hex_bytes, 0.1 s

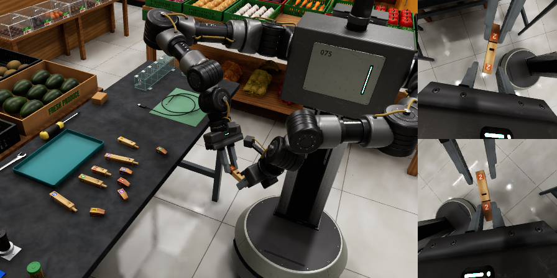R 119 727 856, 31 86 -41, -80 0 -59, 18. L 164 729 796, -31 86 41, 80 0 60, 40. Camera 843, 4 59 81, 100 -7 0

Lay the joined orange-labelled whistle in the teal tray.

7D28088047FA80080CFFF7FF7FD7DC800800800A30
